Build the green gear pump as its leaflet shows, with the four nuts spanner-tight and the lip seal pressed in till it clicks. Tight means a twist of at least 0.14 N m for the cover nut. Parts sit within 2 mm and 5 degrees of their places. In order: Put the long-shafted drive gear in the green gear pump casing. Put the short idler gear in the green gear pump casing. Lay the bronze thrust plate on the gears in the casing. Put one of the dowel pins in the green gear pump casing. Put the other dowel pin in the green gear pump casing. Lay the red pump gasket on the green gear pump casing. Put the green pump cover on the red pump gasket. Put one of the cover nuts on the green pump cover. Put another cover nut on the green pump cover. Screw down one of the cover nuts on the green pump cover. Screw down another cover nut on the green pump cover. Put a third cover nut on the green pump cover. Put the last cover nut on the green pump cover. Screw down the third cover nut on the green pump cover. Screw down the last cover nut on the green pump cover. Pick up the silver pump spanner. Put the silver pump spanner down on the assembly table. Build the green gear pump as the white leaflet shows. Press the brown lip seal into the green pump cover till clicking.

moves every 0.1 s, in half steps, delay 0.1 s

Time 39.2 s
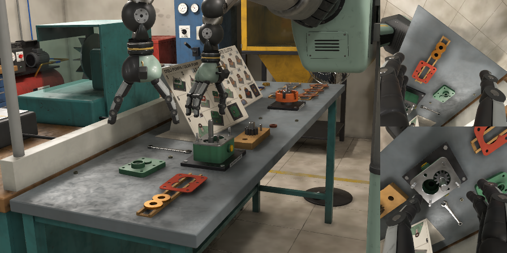C514 R514584630496599491418491444095t500444650i523578645m500557651r477576645e556481693 L472567536500600500400500493126t500576645i523426647m500426647r477426647e504482472

Ri500515490r500514491
Ri500506495r500509493
Rm500501499r500507494
R505490506501496502500t500501499m500498499r500505496
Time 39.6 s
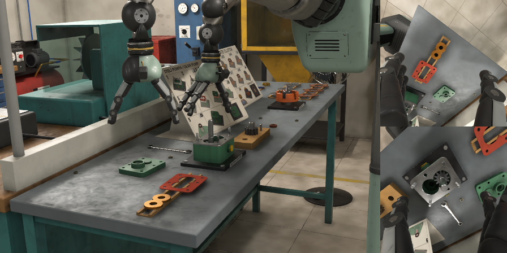C514 R514584630496599491418491444126t500426646i523602630m500574647r477599632e556481693 L473567536500600500400500493126t500576645i523426647m500426647r477426647e504482472

R515468519501482502500t500505499m500494499e519474510
R528464534502466499500t500508500m500492500e531466519
R540490550503448497500t500510500m500490500e536480528
R548516562504438499500t500510500m500490500e537498532
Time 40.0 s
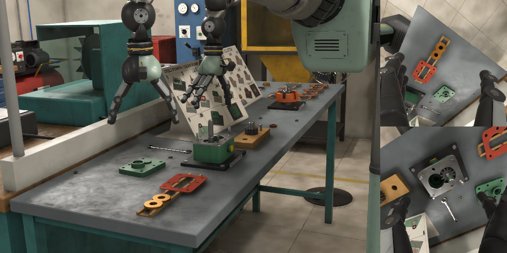C514 R518579636497600492430492429117t500432646i523602630m500566647r477603629e560476696 L472567536500600500400500493126t500576645i523426647m500426647r477426647e504482472

R549526566503434500500t500508499m500489500e539502532
R547528565503432500500t500506499m500489500
R549526563504432499500t500506499m500489500
R553526565504432499500t500506500m500489500
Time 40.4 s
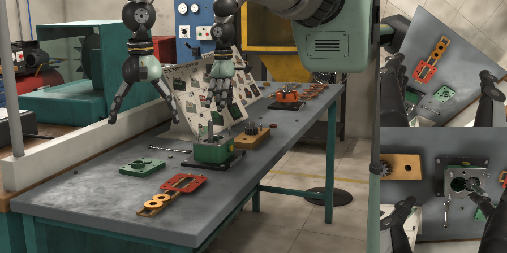C514 R528585650501600493473494404093t500441645i523602630m500552647r477603629e569476703 L473567536500600500400500493126t500576645i523426647m500426647r477426647e504482472

R552526564504434502500t500508500m500489500
R553526565504432502500t500509500m500489500e556526540
R550526565504432502500t500509500m500489500e562546545
R550528565504432502500t500509500m500488500e571560546
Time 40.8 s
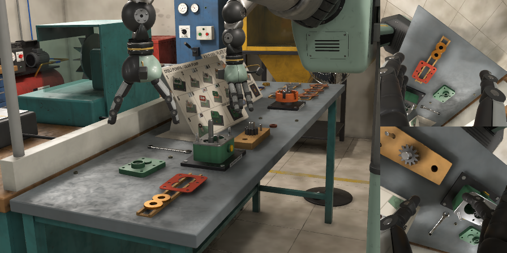C514 R539591664502600497524496403072t500449645i523602630m500539647r477603629e580479711 L473567536500600500400500493126t500576645i523426647m500426647r477426647e504483472

R550528565503434503500t500509500m500488500e573546536
R550526565503434503500t500509500m500488500e578536529
R552526564503432503500t500509500m500495500e581536524
R544522554501442502500t500510500m500495500e571530517
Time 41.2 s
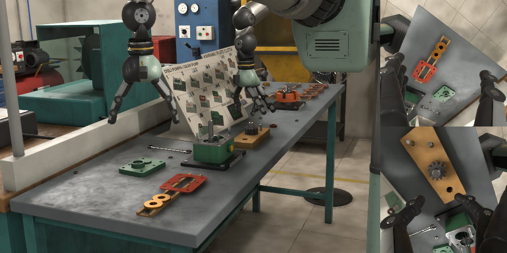C514 R549597679501600499568499427049t500459645i523602630m500525647r477603629e597489720 L473567536500600500400500493126t500576645i523426647m500426647r477426647e504482472

R523510528501470502500t500511500m500496500
Rt500512500
Rm500499500
Rt500505498i500499500m500491497r500498502
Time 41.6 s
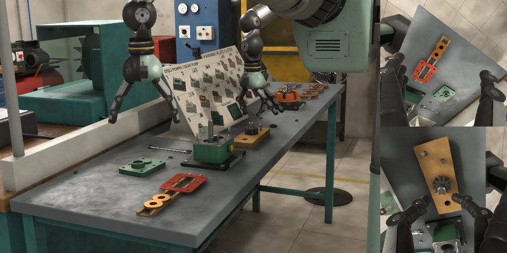C514 R554599684500600499581500442035t500469645i523602630m500522647r477603629e607493722 L473567536500600500400500493126t500576645i523426647m500426647r477426647e504482472

Rt500502500i500501499m500499500r500499500
Rt500504500m500501500
Rt500506499i500502498m500494498r500499500
Rt500502500i500503497m500503500r500502498
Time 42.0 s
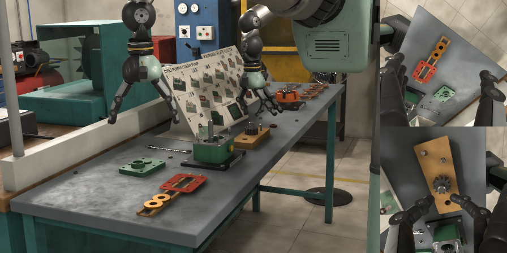C514 R553599684500600500581500441026t500476645i523601631m500519646r477599632e607493722 L473567536500600500400500493126t500576645i523426647m500426647r477426647e504482472

Rt500501500m500503501r500502498
Rr500505496
hold
R500500500r500504496
